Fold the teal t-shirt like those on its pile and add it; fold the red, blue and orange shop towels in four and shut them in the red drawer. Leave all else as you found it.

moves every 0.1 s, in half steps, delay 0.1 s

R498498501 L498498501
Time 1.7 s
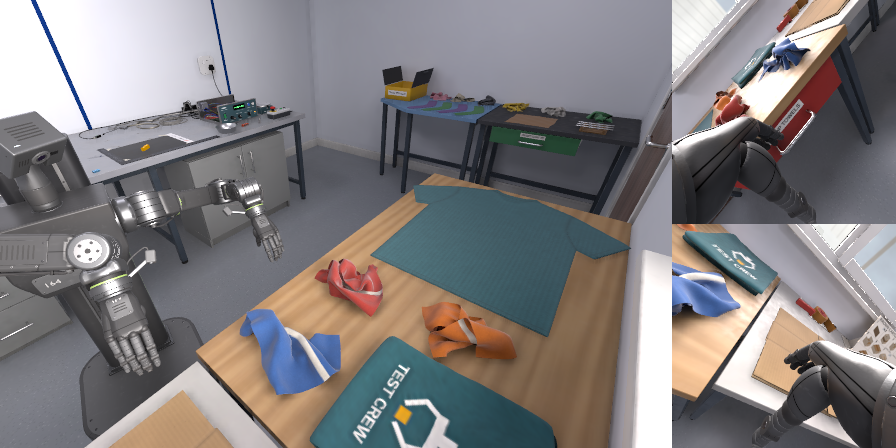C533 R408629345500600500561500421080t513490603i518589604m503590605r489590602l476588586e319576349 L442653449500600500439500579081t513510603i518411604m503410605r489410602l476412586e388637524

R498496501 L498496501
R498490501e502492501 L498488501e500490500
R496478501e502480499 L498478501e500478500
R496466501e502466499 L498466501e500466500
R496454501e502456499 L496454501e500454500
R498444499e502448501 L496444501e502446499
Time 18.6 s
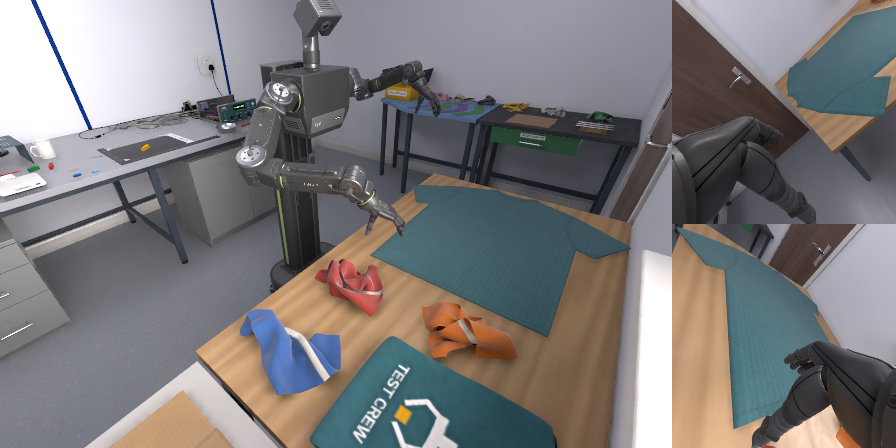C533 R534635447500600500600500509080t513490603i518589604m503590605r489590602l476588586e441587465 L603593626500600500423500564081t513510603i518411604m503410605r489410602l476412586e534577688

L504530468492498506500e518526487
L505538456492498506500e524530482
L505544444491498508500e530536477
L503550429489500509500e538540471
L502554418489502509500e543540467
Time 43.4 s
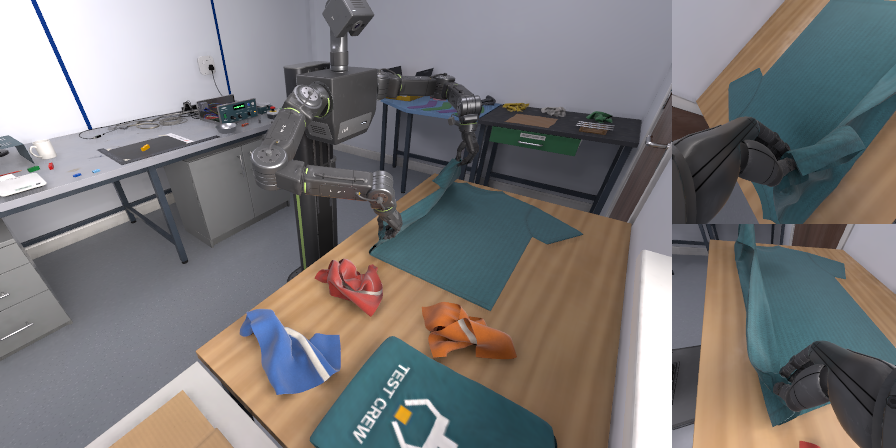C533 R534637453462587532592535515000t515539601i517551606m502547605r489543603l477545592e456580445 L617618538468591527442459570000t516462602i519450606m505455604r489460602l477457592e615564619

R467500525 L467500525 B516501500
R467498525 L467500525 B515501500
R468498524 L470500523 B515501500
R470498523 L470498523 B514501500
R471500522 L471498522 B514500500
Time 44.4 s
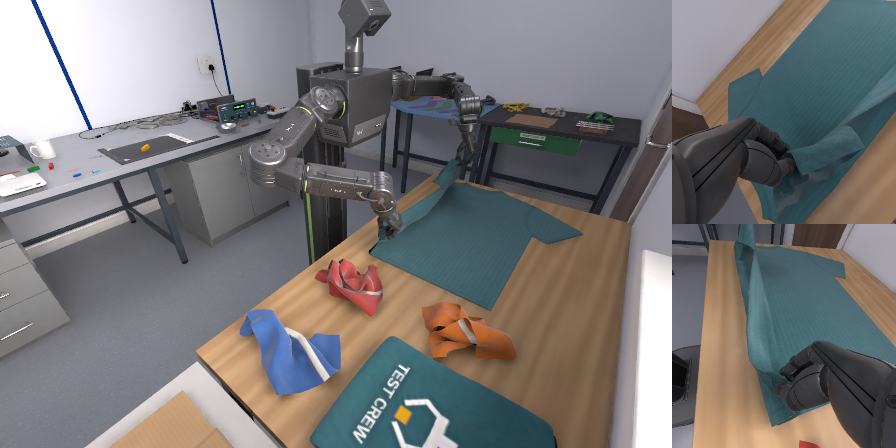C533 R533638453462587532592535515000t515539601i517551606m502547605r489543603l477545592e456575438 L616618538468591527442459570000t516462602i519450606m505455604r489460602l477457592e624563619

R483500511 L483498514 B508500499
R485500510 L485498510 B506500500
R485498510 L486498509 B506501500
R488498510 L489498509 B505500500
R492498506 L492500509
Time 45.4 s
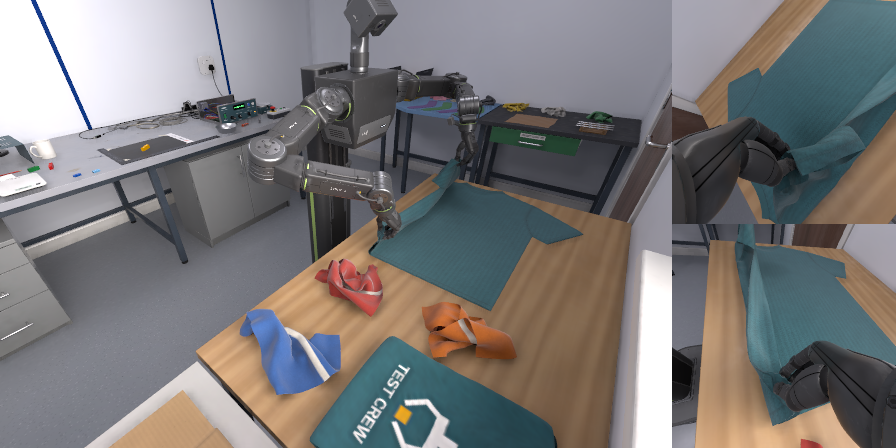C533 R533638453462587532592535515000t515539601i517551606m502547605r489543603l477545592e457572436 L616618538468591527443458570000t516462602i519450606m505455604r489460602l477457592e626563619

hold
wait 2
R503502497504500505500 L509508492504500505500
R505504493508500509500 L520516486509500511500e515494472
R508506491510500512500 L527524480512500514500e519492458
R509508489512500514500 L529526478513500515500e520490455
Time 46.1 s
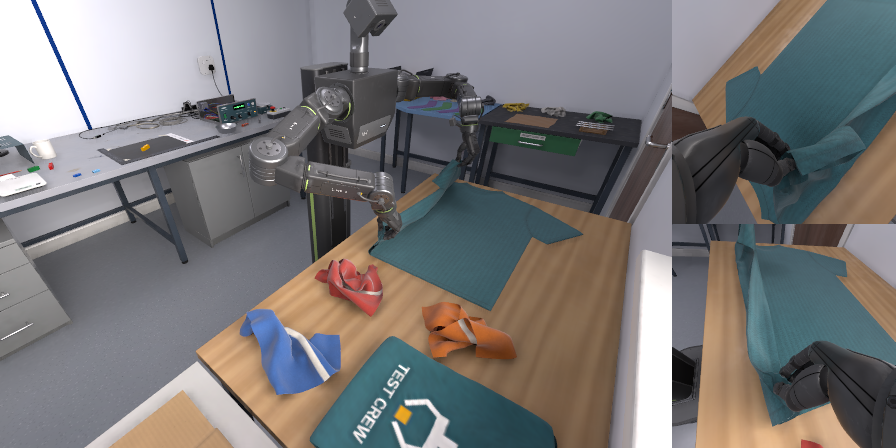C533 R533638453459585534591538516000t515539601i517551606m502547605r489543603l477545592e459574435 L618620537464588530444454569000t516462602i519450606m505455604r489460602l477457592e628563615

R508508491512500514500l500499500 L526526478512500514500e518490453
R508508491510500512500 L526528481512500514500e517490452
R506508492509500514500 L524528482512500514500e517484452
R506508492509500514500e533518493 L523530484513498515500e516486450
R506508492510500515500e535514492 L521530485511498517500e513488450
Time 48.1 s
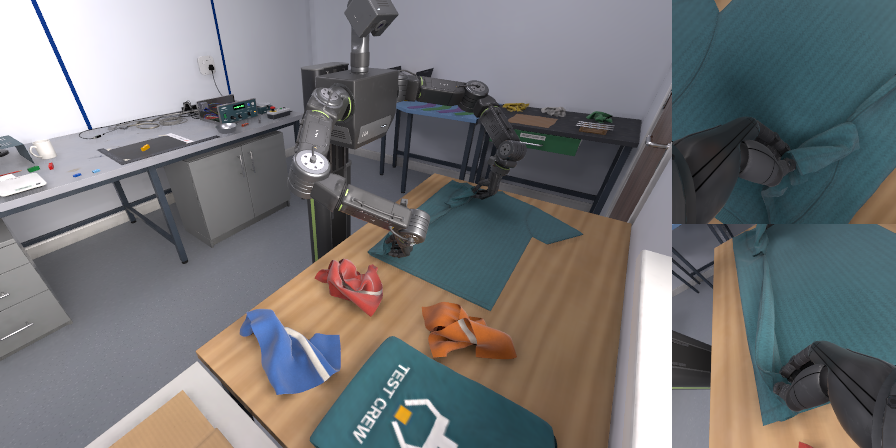C533 R538646447436555554575559530000t515539601i517551606m504547605r489543603l477544592e482579430 L632646526437559551467420551000t516462602i519450606m505455604r489460602l477457592e634567581

hold
hold
hold
Rt504531478 Lt504467476
R498498501499500498500t502524486i499480492m500491496r500501500l500502500e503492497 L498498501497500497500t502474484i498521490m499508496r500498500l499498500
R498498501497500497500t499505498i500491497m500498499r500505500l500505500e500488497 Lt499494497i498509496m498500499r500493500l499493500
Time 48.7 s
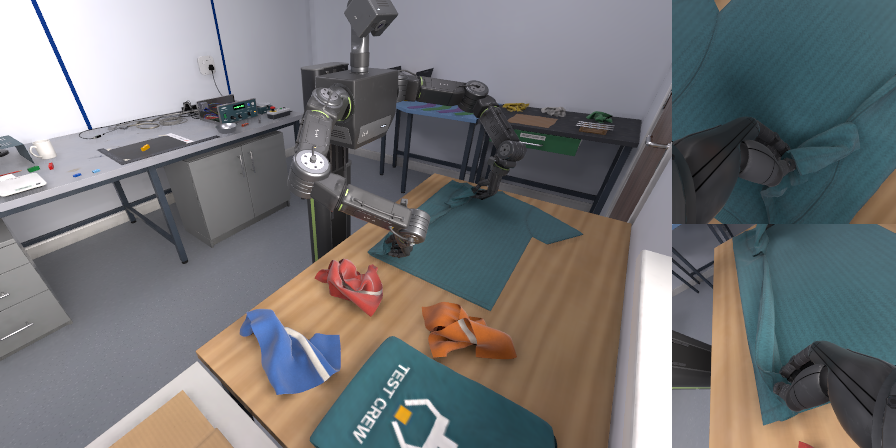C533 R538646447436555553575559529000t515539602i518551606m503548605r489544603l477544592e482579430 L632646526438559551466421551000t515462602i518450606m505455604r489459602l477457592e634567581

R498498501496500495500t498491502i500498499m500502500r501507499l500507500e497486497 L500498503496500495500t498507502i500502499m499497501r500493500l500494500
R500498503496500495500t497485503i499503500m500506500r501507499l500509500e500490497 L500498503496500495500t498514502i501496499m499491501r500490500l500489500
R500498503496500495500t497488503i499500500m500503500r500503500l500504500e497486497 L498498501496500495500t498511502i501500499m499495501r500495500l500496500
R500498503496500495500t499489501i500506500m500506500r500507500l500507500e500488497 L498498501496500495500t499511501i500494500m499492500r500492500l500494500
R498498501495500494500t500498500i500502500m500501500r500503500l500503500e497486497 L498498501495500494500t500503500i500498500m500498500r500497500l500497500
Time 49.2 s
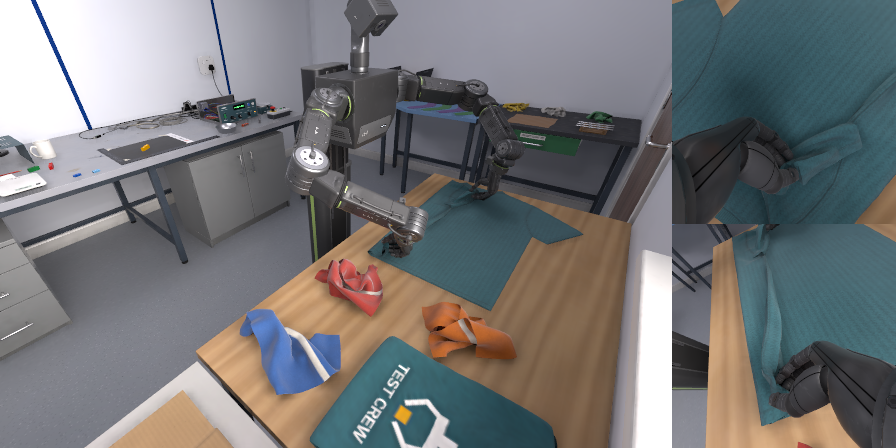C533 R538645447437558552577558528014t512526605i517552606m503552605r490551602l477553592e482577430 L632645526440562550464423553013t513474604i518449605m503448605r489449602l477447592e634566582

R498498501491500489500t500495500i500507500m500506500r500507500l500507500 L498498501492500491500t500506500i500493500m500494500r500493500l500493500
R498498501488500486500t500499500i500502500m500502500r500502500l500502500 L498498501490500488500t500501500i500498500m500498500r500497500l500497500
R500498500486500483500t500495500i500506500m500506500r500506500l500506500 L501498502487500485500t500505500i500494500m500494500r500494500l500494500
R503498500486500480500t500499500i500501500m500501500r500501500l500501500 L502498499486500483500t500502500i500498500m500498500r500498500l500498500
R505498496483500480500t500494500i500506500m500506500r500506500l500506500 L503498497486500483500t500506500i500494500m500495500r500494500l500494500
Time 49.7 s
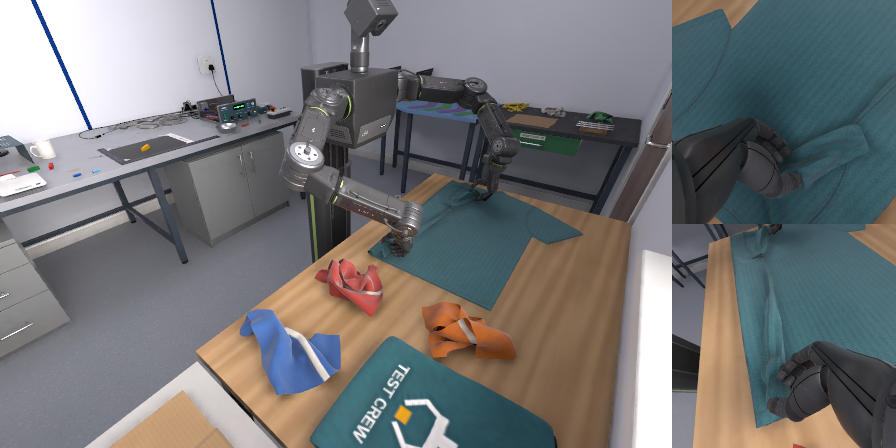C533 R539646446443567547582553524026t512520605i517559606m503559605r490559602l476561592e479574429 L633646526445570545458430558026t513480604i518441605m503441605r489441602l477439592e634565586

R506498495483500480500t500499500i500501500m500501500r500501500l500501500 L503498497486500483500t500502500i500498500m500499500r500498500l500498500
R506498495483500480500t500494500i500506500m500506500r500506500l500506500 L505500496486500483500t500506500i500494500m500495500r500495500l500494500
R508498494483500480500t500499500i500501500m500501500r500501500l500501500 L506498495486500483500t500502500i500498500m500498500r500498500l500498500
R509496492483500480500t500494500i500505500m500505500r500505500l501505500 L509498492485500482500t500505500i500496500m500495500r500495500l500496499
R514496491482500479500t500499500i500501500m500501500r500501500l501501500 L511496491482500479500t500502500i500499500m500498500r500498500l500499499
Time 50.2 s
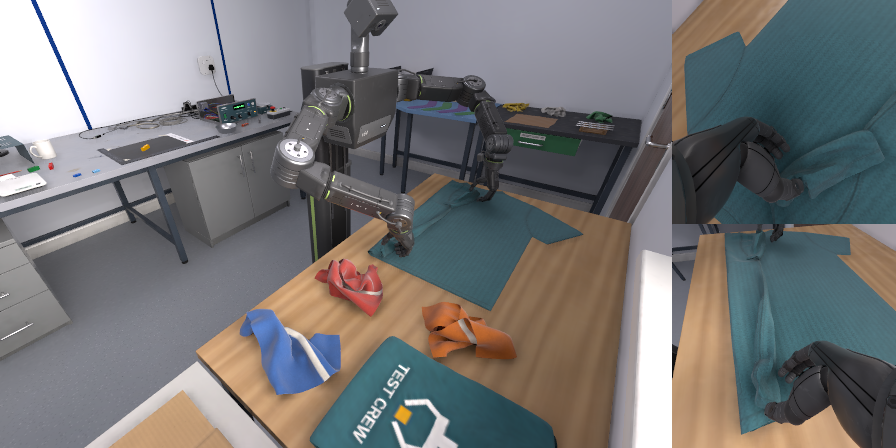C533 R541646445455581537589542518036t512515605i518564606m503564606r490564602l477566592e472572430 L634646524456582537449444565038t512486605i518435605m503436605r489435602l477433592e634563591

R518496487482500476500t500495500i500504500m500504500r500505500l500504500 L517496489481500477500t500504500i500496500m500496500r500496500l500496500e499490514
R523496484482500476500t500499500i500501500m500501500r500501500l500501500 L520496486481500477500t500502500i500498500m500498500r500498500l500498500
R526496478481500477500t501496500i500504500m500504500r500504500l500504499 L526496481481500477500t500504500i500496500m500497500r500497500l501497500
R531496474479500475500t501498500i500501500m500502500r500501500l500501499 L528496477481500477500t500502500i500498500
R535494470479500475500t500496500i500504500m500504500r500504500l500504500 L532494473481500477500t500503500i500497500m500497500r500497500l500498500
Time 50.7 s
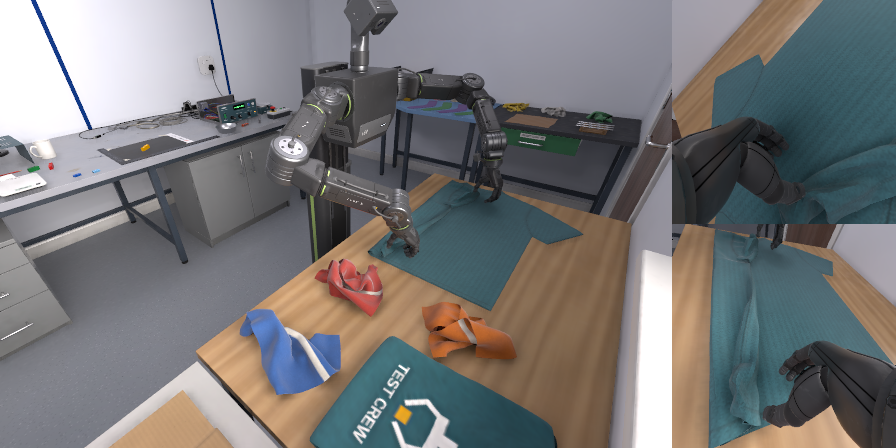C533 R546646441468591527595529514044t513511605i518568606m503568606r489569602l477570592e470571431 L639646521469591526442460571046t512490605i518431605m503431605r489431602l477429592e634562593

R538494468479500475500t500498500i500502500m500502500r500502500l500502500 L535494470481500477500l500498500
R540494467479500475500t500496500i500504500m500503500r500504500l500503500 L538494468479500478500t500503500i500497500m500497500r500497500
R540494467481500477500 L538494468482500479500
R530496477487500485500m500502500 L526496478487500485500
Ll500499500
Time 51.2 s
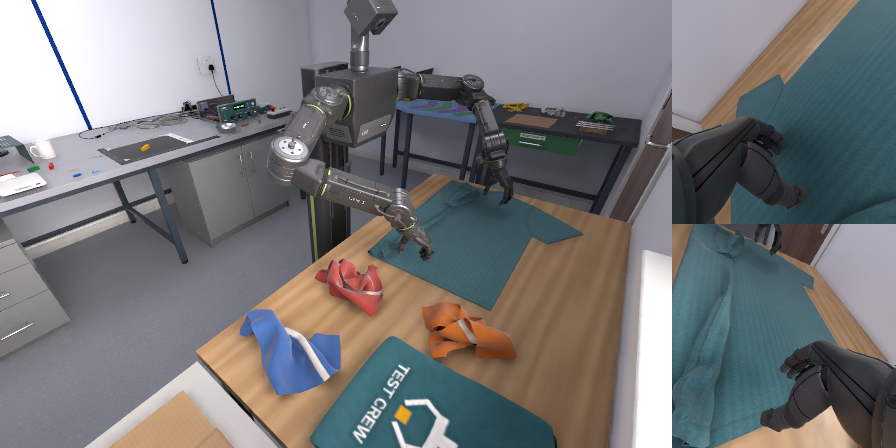C533 R555645433484598513598514511053t513506605i518572606m503572606r489573602l477575592e470571431 L647645513484598513437480575053t512493605i518428605m503428605r489427602l477427592e634563593

L504498499
L501498502
R498498501499500498500
hold
R498498501
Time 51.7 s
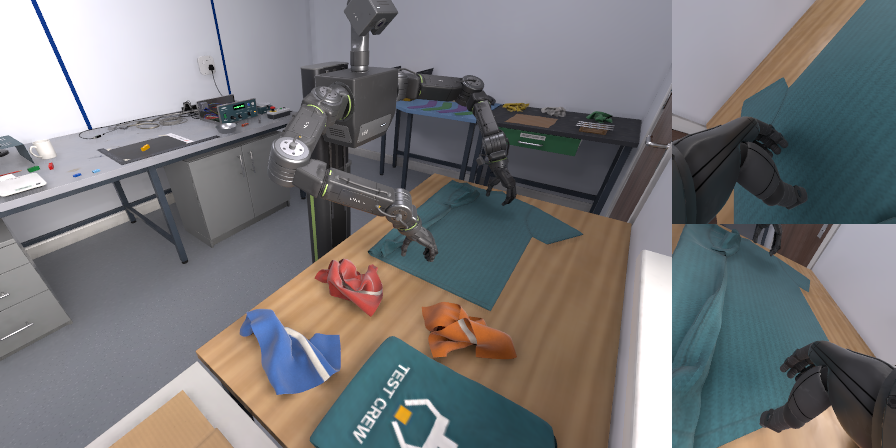C533 R556645432486598511599512510054t513506605i518573606m503573605r489573602l477575592e471571431 L649645513486598511437483575054t512494605i518428605m503428605r489427602l477426592e634564593

R511496501499496498500t500502500m500499500r500499500 L511498501499498498500
R534494497499486496500t501512499i500494500m500496499 L533496501497494497500
R555492493498476494500t500501500i500500499m500499500l500499500 L552492503496490495500t500499500i500501500m500501500r500501500l500501500
R566492492498470494500i500500499 L564492504495488494500
R569492492498470494500i500502500r500499500 L566492504496486493500t501497500i499502500e502496490
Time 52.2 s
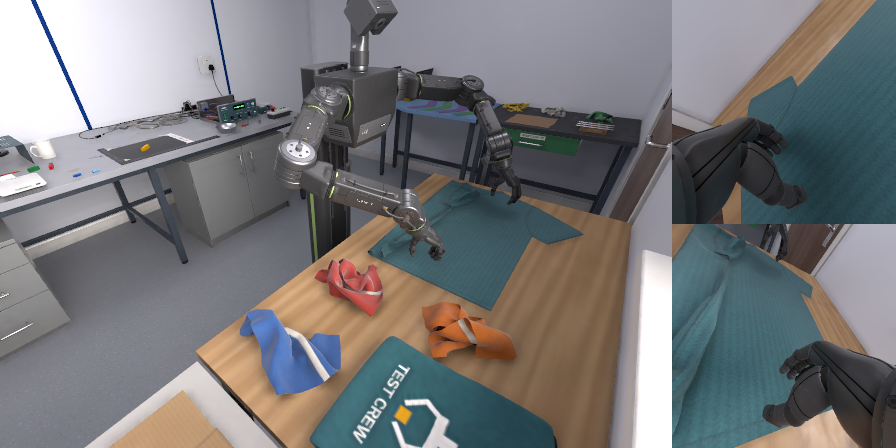C533 R562644431488599509598510519047t513511605i518570605m503571605r489572602l477574592e475573430 L655644512488599509434485573053t512493605i518428605m503428605r489427602l477426592e634564593

R569492492498470491500e573514494 L566492504496488493500t500499500i500501500e503496487
R567490493498470491500i500499501m500499500r500499500l500499500 L565490503496488493500t500498500i500502500m500501500r500501500l500501500e501498489
R566490492496470493500i500499500 L565490503496488493500t500501500i500501500e501500483
R569490492496470493500t500501500i500499500r500499500 L566490504496486493500t501500500r500501500
R569490492495470491500t501513498i500494499m500496499 L566490504496486493500t501500500
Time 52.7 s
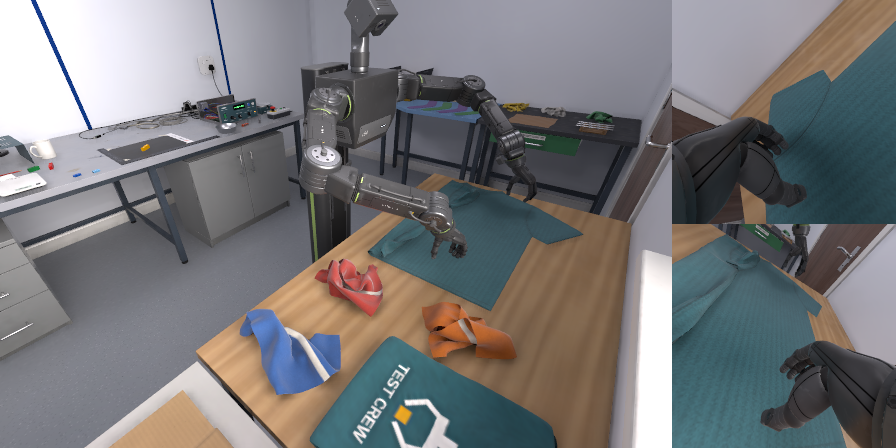C533 R577643429491599506591506540050t513508605i518571605m503571605r489571602l477572592e490576429 L669643513492599506427490567050t512492605i518430605m503429605r489428602l477428592e634564591

R569490492496468493500t500500499i500499500m500499500r500499500l500499500 L566490504496488493500t500499500m500501500r500501500
R567492493496470493500t500498500 L565492503496488493500
R567492493498470491500t499495500r500499500 L565492503496488493500t500497500i500502500r500501500l500501500
R568492490497470490500t500499500 L564492504495486491500t500499500i500501500m500501500r500501500
R568490490496470493500i500499500m500499500r500499500l500499500 L565490506495488491500t500497500i500502500r500501500l500501500
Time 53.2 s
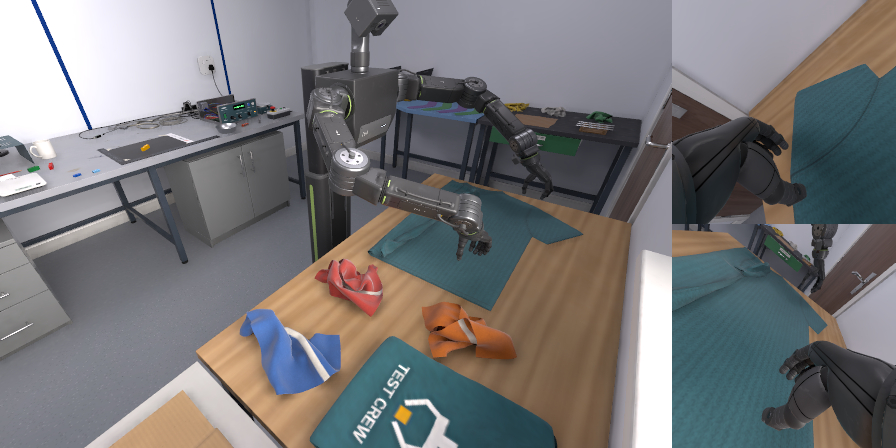C533 R592641427496600503580502560047t513509604i518569605m503569605r490570602l477571592e507579432 L684641513496600503420495560047t513490605i518431605m503430605r489430602l477428592e634565588

R569490492496470493500 L565490503496488493500t499500500i500501500m500501500r500501500
R554492496498474494500 L555492503498490494500
R533494499 Lt500501500
hold
hold
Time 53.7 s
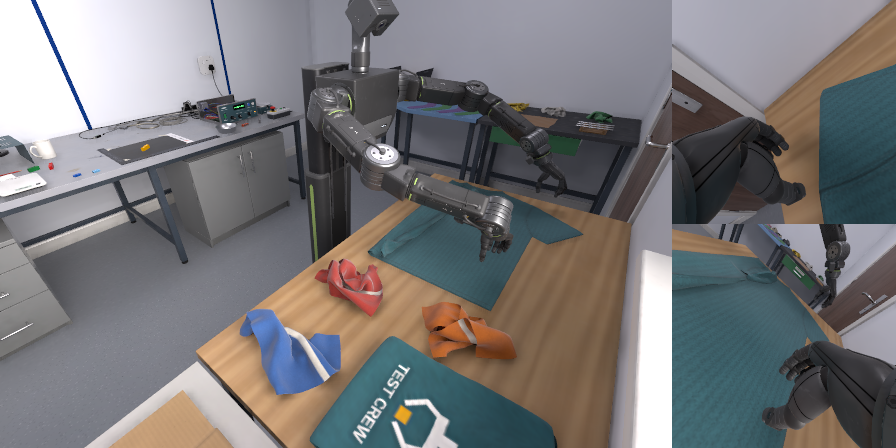C533 R605640425500600501568499574046t513510604i518568605m503568605r490570602l477570592e527580440 L696640514499600500416499554046t512490605i518432605m503431605r489430602l477429592e634567582

L496494501499500498500
L497496500
Li500499500
hold
B503499497
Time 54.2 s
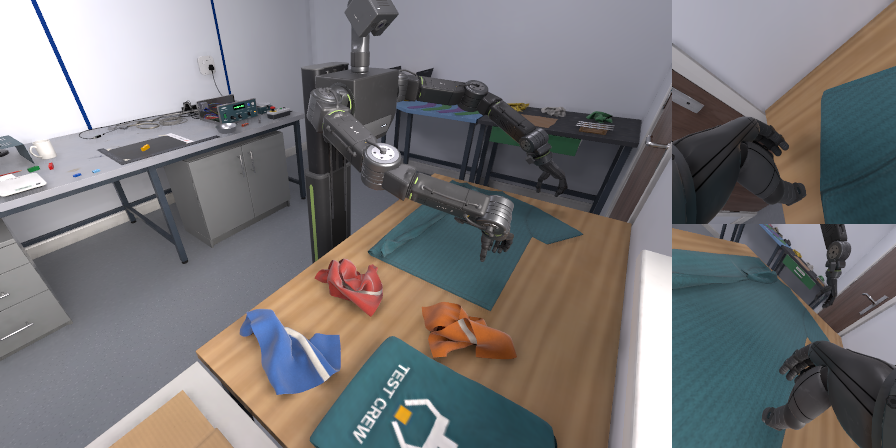C533 R604640425500600501568500574046t513510604i518568605m503568605r490570602l477570592e527579440 L696640514500600500416500554046t513490605i518431605m503431605r489431602l477429592e634567583

R497498503499500498500 B513496489
R497500500 B525492478
B534489470
B536488468
B533489471
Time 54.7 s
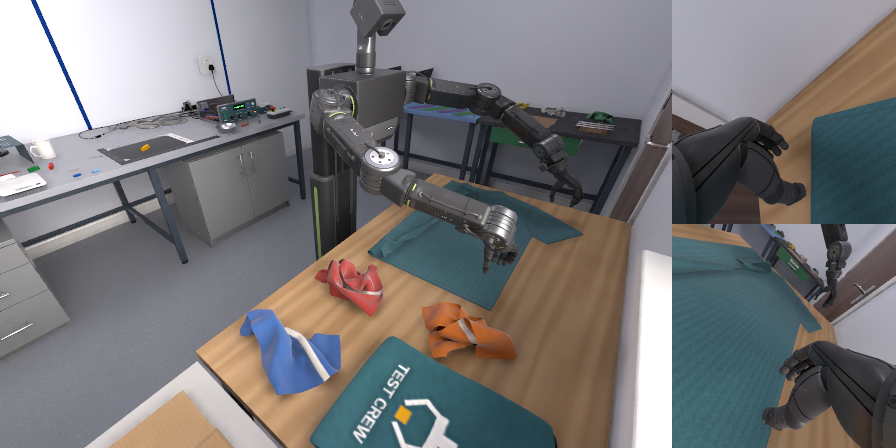C533 R601641405500600500574500568046t513510604i518568605m503568605r490570602l477570592e525580427 L699641486499600500421499561046t513490605i518431605m503431605r489431602l477429592e643567560

B524492478
B511496489
hold
hold
hold
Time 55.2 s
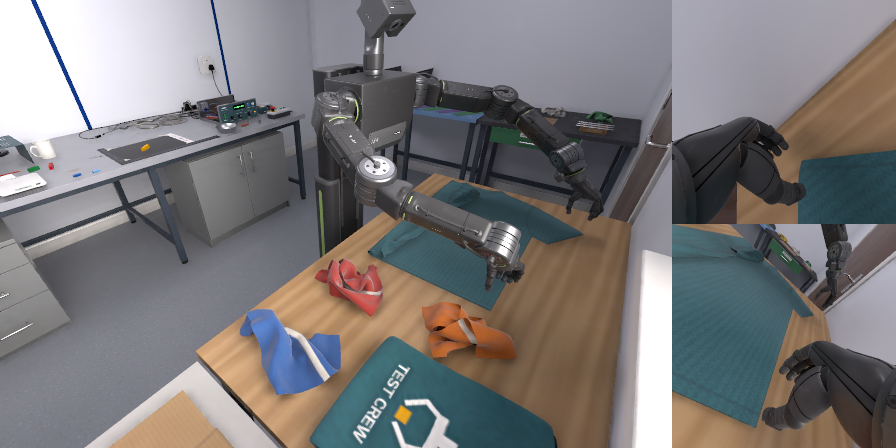C533 R598640396501600500576500565046t513510604i518568605m503568605r490570602l477570592e522579420 L699639474500600500423500564046t513490605i518431605m503431605r489431602l477429592e647566550

hold
hold
hold
hold
hold
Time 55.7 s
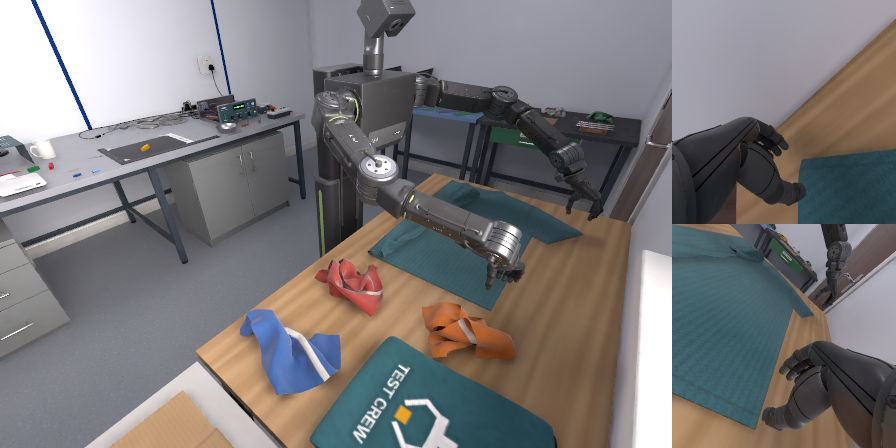C533 R598640396500600500576500565046t513510604i518568605m503568605r490570602l477570592e523580421 L699640473500600500423500564046t513490605i518431605m503431605r489431602l477429592e647567550

hold
hold
R497516500500508500500 L496516502r500501500l500501500
R496532502500516500500 L494532503r500502500
R496544502500522500500 L493544502t500493500i500504500m500502500l500501500
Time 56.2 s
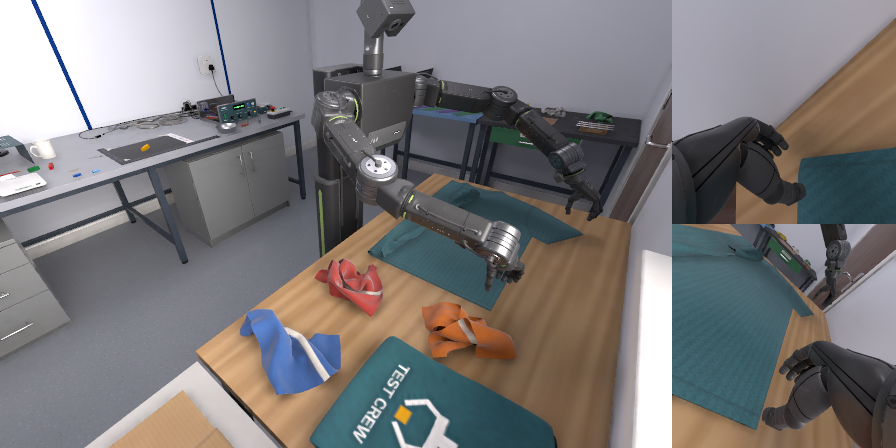C533 R598642396500600500579500562046t513510604i518568605m503568605r490570602l477570592e522581421 L699642474500600500423500564046t513490605i518431605m503431605r489431602l477430592e646568549

R497544503500522500500 L494544500t500498500i500502500l500501500
R497540503500522500500 L494540500t501490499i500506500m500504500
R497536503500522500500 L496536502t500502500i500500501m500501500
R496532502500516500500 L496532502i500499500
R496530502 L496530502
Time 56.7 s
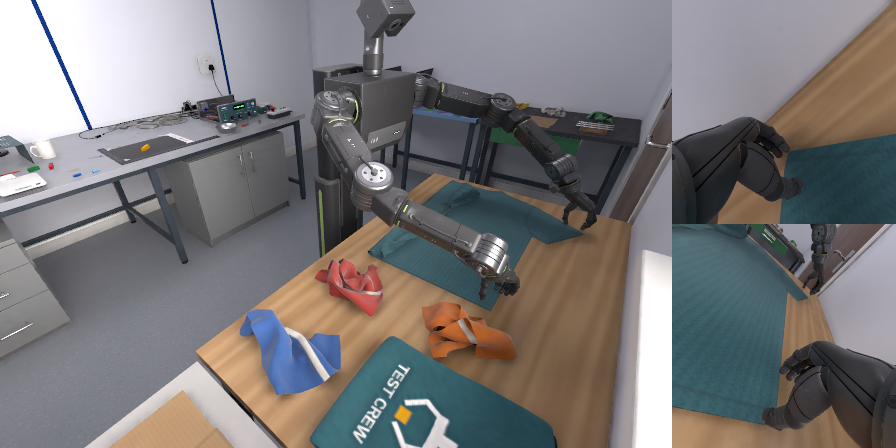C533 R598651397500600501587500550046t513510604i518568605m503568605r490570602l477570592e520585422 L699650474500600500423500564038t513485604i518435606m503434605r489432602l477431592e645572547

R496524502 L496524502
R497520503 L496520502
hold
hold
Rm500501500
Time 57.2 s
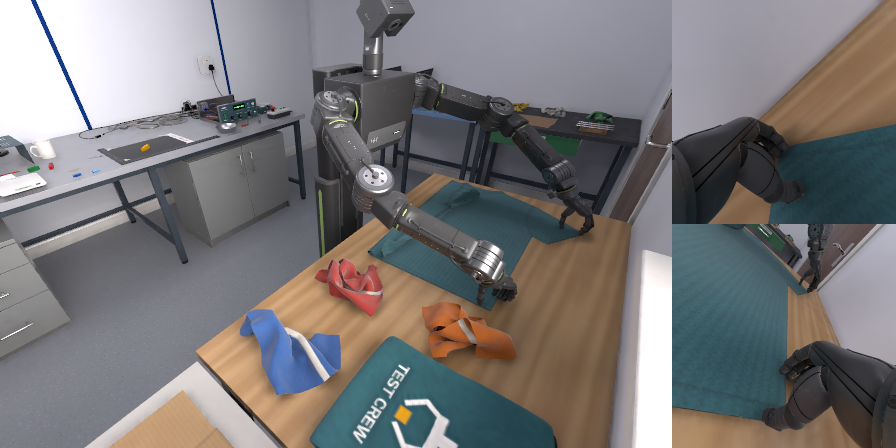C533 R598655397500600500588500548046t512509604i518568605m503568605r490570602l477570592e521587423 L698655474500600500423500564042t513488605i518433605m503433605r489432602l477431592e644576545

Ri500501500
Rt500503501i500499500m500499500r500498500l500498500 Lt500498500i500502500m500502500r500502500l500502500
R499502501t501513499i500493499m500496499r500493500l500494500 Lt501489498i500506499m500503499r500507500l500506500
Rt502526495i500486498m500493499 L497504503t502477495i500511498m500506498l500506500
Rt503535490i500482497m501490498r500494500l500495500 Lt502472492i500514497m500508498r500505500l500505500
Rt502521494i500488498m500492499r500494500l500494500 L497502503t501482495i500510498m500507499r500505500l500505500
